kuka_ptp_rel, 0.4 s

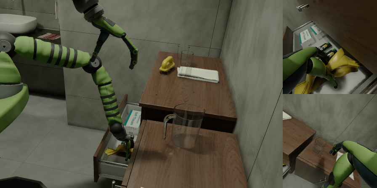R joints -32 31 16 93 -59 57 72, 581 97 855, 0 0 -100, 100 0 0, 118, tips 15 -28 141, 23 110 144, 6 110 144. L joints 41 89 8 71 -128 37 159, 588 467 109, 13 -21 -97, -21 -96 18, 46, tips 15 -11 147, 22 -71 144, 6 -71 143. Torso joints 498. Camera 804 -680 1169, -13 87 -47, 98 18 7

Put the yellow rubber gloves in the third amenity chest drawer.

L: PTP_REL {A1 0.46, A2 9.24, A3 0.48, A4 -13.34, A5 0.30, A6 -3.58, A7 -2.90}
L: GRIP(30.0)
